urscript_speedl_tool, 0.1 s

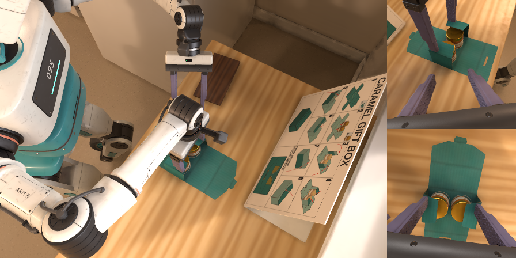R -33 846 289, 0 100 0, -52 1 -85, 101. L -39 837 428, -3 78 -63, -100 -3 1, 70. Base. Camera 925, -3 92 39, 100 3 0

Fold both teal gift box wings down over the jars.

speedl(in_tool([0.000, 0.000, 0.000, 0.00, 0.00, 0.00]), a=5) # right
rq_move(54) # right
speedl(in_tool([-0.069, 0.111, 0.048, 0.86, -0.17, -1.15]), a=5) # left
rq_move(140) # left
set_base([0.000, 0.000, 0.00])
